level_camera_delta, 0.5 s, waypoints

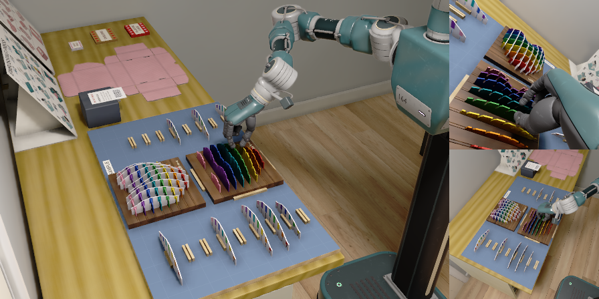R 31 836 1175, -8 100 -2, -95 -8 -30, 4, tips 15 33 124, 16 60 125, 6 44 73, -10 40 64, -21 39 59. Camera 947, 0 59 81, 100 1 0

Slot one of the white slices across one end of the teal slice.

R602509325497502503501t500500500i499500500m500500501r500500501l500500500
